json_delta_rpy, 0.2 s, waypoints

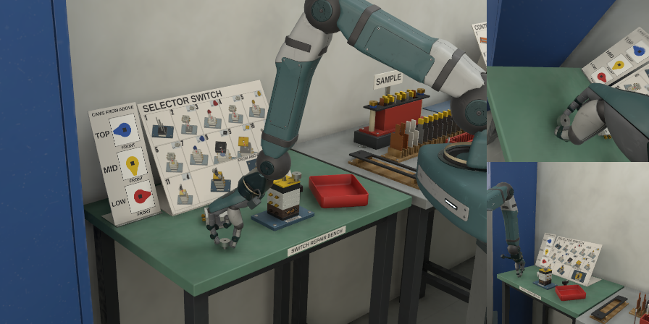R 499 -289 20, -1 0 -100, 82 -57 0, 14, tips 15 26 124, 15 66 126, 7 45 63. Base. Camera 698 1120 757, -16 -92 -36, -99 17 0

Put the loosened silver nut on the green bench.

{"arm": {"position": {"x": -0.1, "y": 0.0, "z": -0.1}, "rotation": {"roll": 0.0, "pitch": -0.2, "yaw": -0.8}, "grip": 0.25, "thumb": {"thumb_x": 0.0, "thumb_y": -6.0, "thumb_z": 0.0}, "index": {"index_x": 0.0, "index_y": 7.0, "index_z": 0.0}, "middle": {"middle_x": 0.0, "middle_y": -1.0, "middle_z": 7.0}}, "base": {"forward": 0.1, "left": 0.0, "turn_left": 0.0}}
